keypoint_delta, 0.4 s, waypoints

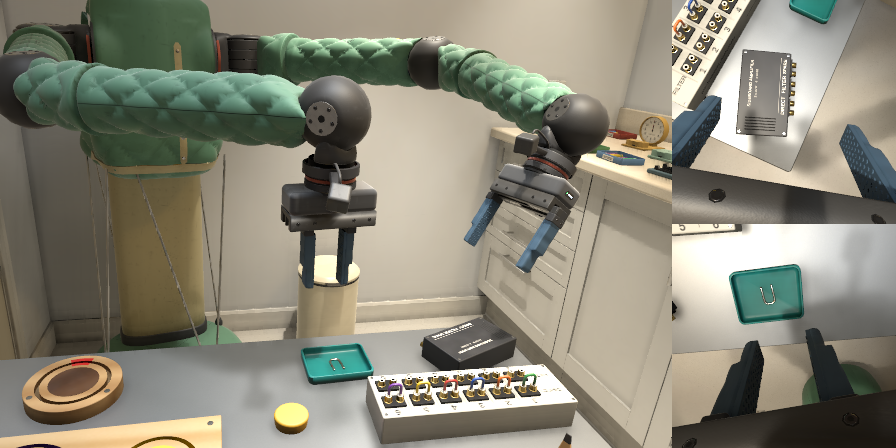R 1 291 612, 0 100 1, -94 0 -34, 36. L 248 272 688, -48 84 -26, -44 3 90, 98. Camera 428, 2 34 94, 100 -5 0

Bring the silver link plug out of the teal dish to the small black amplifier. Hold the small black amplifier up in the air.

R527557503501499498500500499 L500560475489491476511499499
